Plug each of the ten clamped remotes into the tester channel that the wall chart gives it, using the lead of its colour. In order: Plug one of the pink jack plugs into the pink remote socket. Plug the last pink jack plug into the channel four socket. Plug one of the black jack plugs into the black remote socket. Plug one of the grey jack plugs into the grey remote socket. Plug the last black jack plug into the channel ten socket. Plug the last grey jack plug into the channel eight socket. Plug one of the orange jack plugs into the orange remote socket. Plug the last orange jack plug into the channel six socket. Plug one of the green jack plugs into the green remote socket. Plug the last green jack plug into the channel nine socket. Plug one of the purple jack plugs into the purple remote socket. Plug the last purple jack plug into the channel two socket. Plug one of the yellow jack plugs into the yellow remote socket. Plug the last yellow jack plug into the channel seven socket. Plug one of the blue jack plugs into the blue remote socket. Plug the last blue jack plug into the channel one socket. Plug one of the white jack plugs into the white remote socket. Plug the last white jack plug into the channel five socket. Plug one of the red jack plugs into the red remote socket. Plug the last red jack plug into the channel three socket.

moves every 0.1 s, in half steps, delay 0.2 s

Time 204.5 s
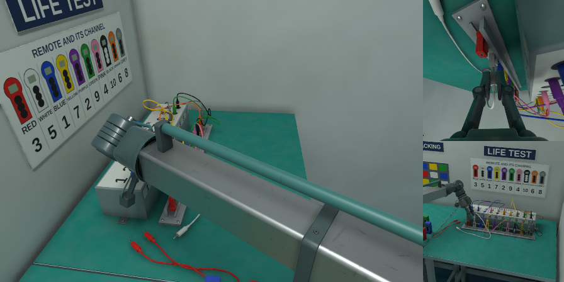C532 R473613386529582550413500549010e476567342

R500522500
R500524500
R500528500
R500530500
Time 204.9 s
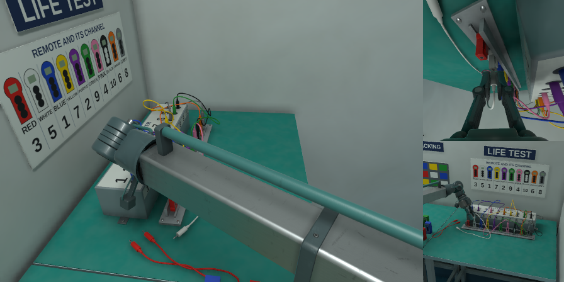C532 R473614386529581551413500549010e476568342

hold
hold
R500498503497500500500
hold
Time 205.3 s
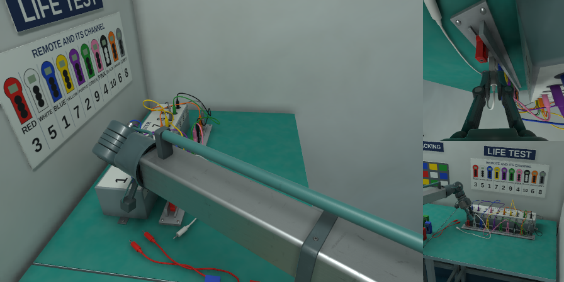C532 R473615386529581551413500549010e476569341

hold
hold
hold
hold
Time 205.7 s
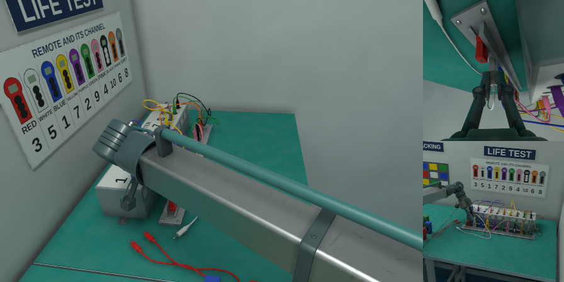C532 R473615386529582550413501549010e476569342

R500500500500500500500
hold
hold
hold
R500500500500500500510
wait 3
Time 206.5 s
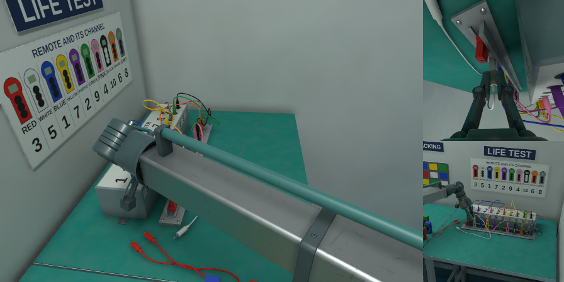C532 R473615386529582550413501549010e476569342

R499494496
R493476485
R489454476495500504500
R488434471480502513500
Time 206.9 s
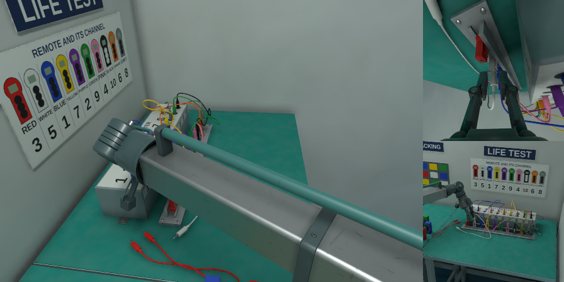C532 R473615386529582550413501549020e476569342

R497426472460504523500
R513428477438506537500
R531442481424508546500
R548466481416508552500
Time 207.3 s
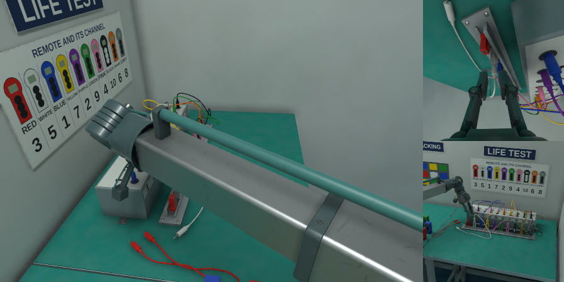C532 R472606382524587542413500550020e477558342

R558490481414508556500
R561512481413508557500
R559528482412508560500
R554542481414508558500
